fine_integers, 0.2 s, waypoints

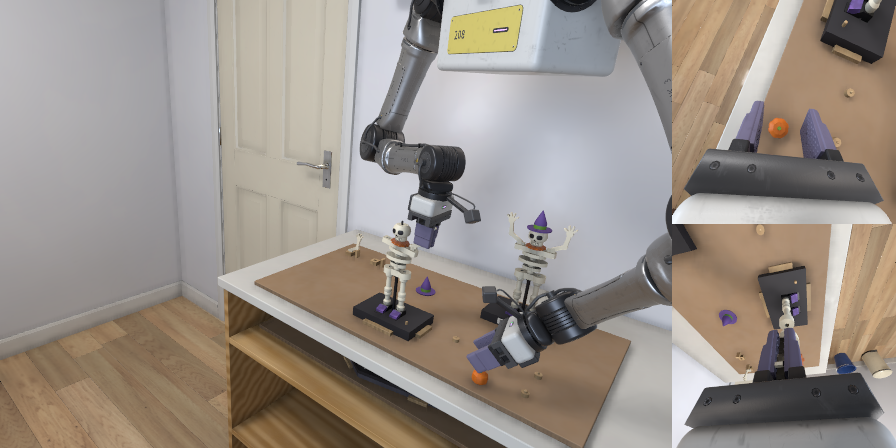R 128 -42 1034, 5 -8 -100, 86 51 0, 6. L 98 160 873, 47 -53 -70, -74 -67 0, 47. Base. Camera 623 754 1366, -32 -89 -32, -94 32 5
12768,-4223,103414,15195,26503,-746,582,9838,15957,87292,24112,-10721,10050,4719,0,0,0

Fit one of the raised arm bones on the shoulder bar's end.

12816,-4356,102714,15195,26503,-746,28,9804,15937,87305,24110,-10719,10050,4719,8,-10,1
